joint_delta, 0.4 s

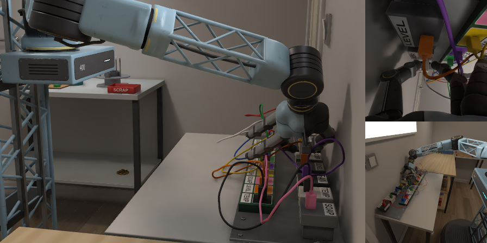R joints 65 87 74 85 140 -60 0, 764 -144 83, 9 69 -72, -100 4 -9, 24, tips 0 -24 176, 30 124 158, 0 23 178, -30 124 158. Torso joints 597. Base. Camera 673 -1274 394, -17 96 -22, 98 18 0

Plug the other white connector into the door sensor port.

R466412453548436548590502t500497500i500502498m500500500r500501499
